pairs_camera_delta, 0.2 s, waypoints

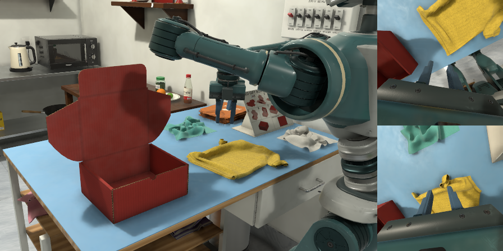R 144 -74 1404, -18 91 37, 86 -3 51, 35. L 118 -20 1130, -4 94 34, 100 6 -5, 35. Base. Camera 570, 3 -94 -33

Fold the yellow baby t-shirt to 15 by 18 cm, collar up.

R: position x=+8 y=-6 z=+9 rotation rx=-0.2 ry=+2.1 rz=+0.0 | L: position x=+2 y=-10 z=+4 rotation rx=-0.3 ry=+8.5 rz=+3.0 | base forward=+0 left=+0 turn_left=+0.0
